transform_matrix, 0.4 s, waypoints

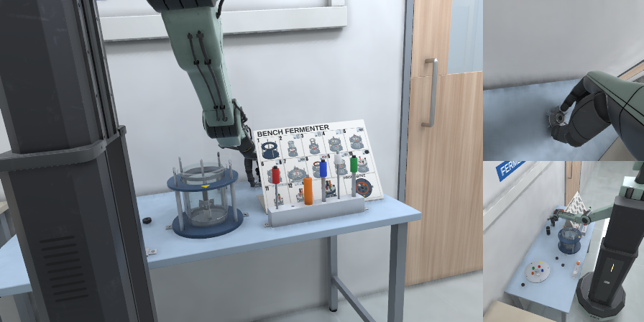R 318 714 26, 0 0 -100, 77 64 0, 20, tips 19 29 149, 20 83 151, 8 52 90, -13 49 80. Base. Camera 65 -532 439, 15 96 -24, 98 -17 -8
matrix: -0.644 0.765 -0.001 0.318 0.765 0.644 -0.002 0.714 -0.001 -0.002 -1.000 0.026; gripper: 0.020; thumb: 0.019 0.029 0.149; index: 0.020 0.083 0.151; middle: 0.008 0.052 0.090; ring: -0.013 0.049 0.080
base: 0.000 0.000 0.000

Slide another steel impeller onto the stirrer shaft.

matrix: -0.644 0.765 0.001 0.318 0.765 0.644 0.001 0.715 0.001 0.001 -1.000 0.023; gripper: 0.017; thumb: 0.020 0.029 0.149; index: 0.020 0.079 0.150
